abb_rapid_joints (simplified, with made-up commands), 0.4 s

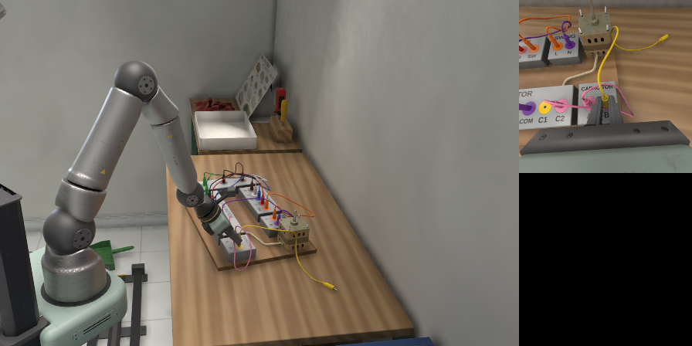R joints 2 27 -8 136 27 -23 -6, 502 -129 943, 55 -32 -77, -51 -86 0, 10. Torso joints 579. Base. Camera -536 -977 1805, 72 54 -43, 62 -79 5
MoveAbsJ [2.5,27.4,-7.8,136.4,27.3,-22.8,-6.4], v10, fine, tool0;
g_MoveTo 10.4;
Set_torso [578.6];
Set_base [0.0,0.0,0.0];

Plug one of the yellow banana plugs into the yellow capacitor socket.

MoveAbsJ [3.7,30.3,-6.4,136.0,25.8,-25.0,-4.7], v40, fine, tool0;
g_MoveTo 0.3;
